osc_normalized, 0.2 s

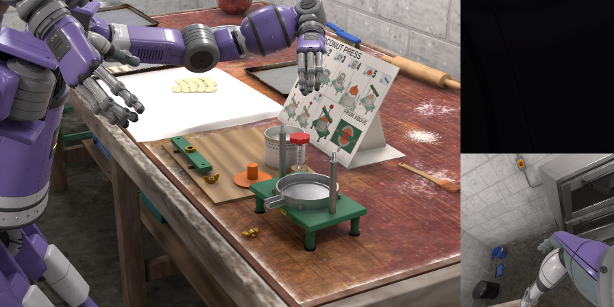R 302 -458 1324, 72 32 -61, 12 -93 -34, 96, tips 15 -12 123, 21 106 124, 4 106 125, -13 107 122. L 596 153 1108, -4 -45 -89, 4 89 -45, 39, tips 14 -20 126, 21 -77 126, 4 -71 126, -12 -67 122. Base. Camera 482 -1534 1678, -3 92 -40, 100 3 -3

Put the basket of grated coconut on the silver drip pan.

[0.000, 0.000, 0.000, 0.000, 0.000, 0.000, -1.00, 0.000, 0.000, 0.000, 0.000, 0.000, 0.000, 0.000, 0.000, 0.000, 0.000, 0.000, 0.000, 0.000, 0.000, 0.000, 0.000, 0.000, 0.000, -1.00, 0.004, 0.219, -0.107, 0.000, -0.181, -0.082, 0.005, -0.259, -0.093, -0.002, -0.279, -0.077, 0.000, 0.000, 0.000]
